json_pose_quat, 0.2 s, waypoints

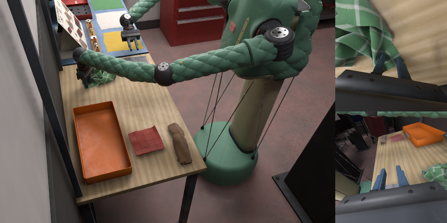R 649 -288 1006, 0 93 -36, 100 0 0, 28. L 951 -201 865, -4 -6 -100, 57 82 -7, 31. Base. Camera 967 1176 2011, -25 -65 -72, -95 31 5
{"right": {"position": [0.649, -0.288, 1.006], "rotation": [0.397, -0.584, -0.585, -0.400], "gripper": 0.028}, "left": {"position": [0.951, -0.201, 0.865], "rotation": [0.010, -0.301, -0.953, 0.033], "gripper": 0.031}, "base": [0.000, 0.000, 0.000]}

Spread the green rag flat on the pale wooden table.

{"left": {"rotation": [0.011, -0.301, -0.953, 0.033], "gripper": 0.044}}
